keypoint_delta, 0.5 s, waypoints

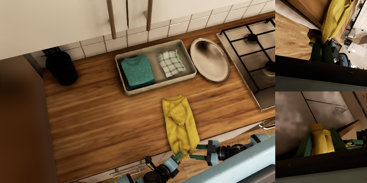R 278 1076 174, -86 49 14, -31 -27 -91, 43. L 198 1020 148, 64 49 59, 35 -87 33, 5. Base. Camera 1944, 0 91 42, 100 -1 0

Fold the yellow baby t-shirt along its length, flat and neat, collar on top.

R495500500497498493502502508 L500500500499504498502496501
